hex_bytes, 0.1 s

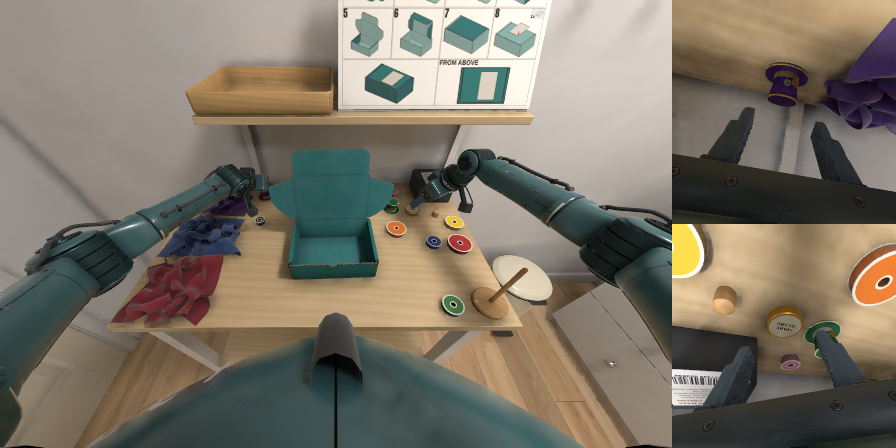R 276 460 552, -25 88 40, -84 1 -54, 66. L -262 454 622, -3 64 77, -100 0 -3, 60. Base. Head 0 46. Camera 528, 0 72 70, 100 0 0

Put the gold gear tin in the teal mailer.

7FC802808800800800662800800800800800800740800800800800800
